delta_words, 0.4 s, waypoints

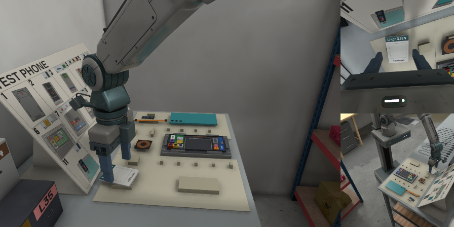R -125 343 434, 0 100 0, 30 0 95, 72. Camera 390, 0 44 90, 100 1 0

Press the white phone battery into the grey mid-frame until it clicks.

R down 7 away 1 tipaway 0 close 4
